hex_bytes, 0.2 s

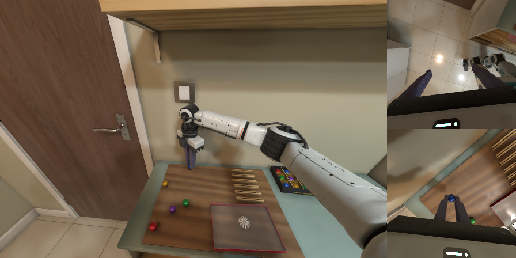R -14 449 448, 0 100 0, 62 0 -78, 22. L -445 334 -47, 0 100 0, 93 0 36, 128. Base. Head -21 30. Camera 530, 0 50 87, 100 0 0

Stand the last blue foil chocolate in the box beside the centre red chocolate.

93B92D732800800800D7D800800800800800800000800800800800800
